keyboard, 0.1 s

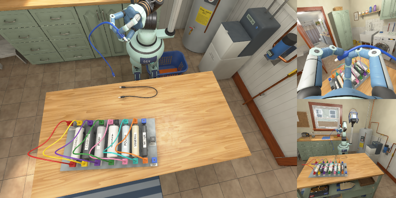R -92 343 420, -50 -3 -86, -66 66 36, 9, tips 0 -16 133, 8 8 131, -6 9 131. Base. Camera 937, 4 90 44, 100 -4 0

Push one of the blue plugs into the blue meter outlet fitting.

> a29 f7 s4 i3 e2 j5 x9
